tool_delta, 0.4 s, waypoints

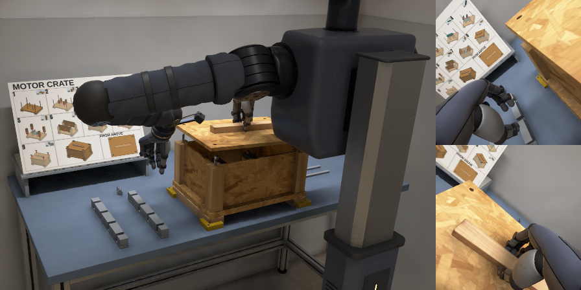R 97 478 1473, 0 100 0, -50 0 87, 24, tips 15 27 124, 21 66 126, 5 66 126, -13 66 122, -28 61 109. L -149 576 1345, 0 100 -1, 47 0 -89, 27, tips 15 -26 125, 23 -68 125, 6 -68 126, -10 -40 66, -22 -39 60. Base. Camera 737, 2 35 94, 100 -4 0

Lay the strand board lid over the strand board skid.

R500502510498495497485t503535485i499479493m499489495r501495498l501500500 L500501500500500500501t500500500r500500500l500500500 B500500500
